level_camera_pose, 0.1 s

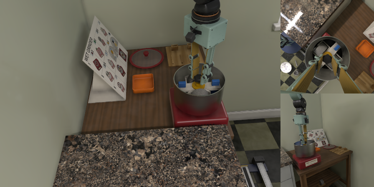R 173 618 727, -1 100 -1, -57 0 82, 39. Camera 850, -7 69 72, 100 10 0
R543655432499600499443500582039

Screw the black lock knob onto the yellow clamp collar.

R543655431499600499476501597025
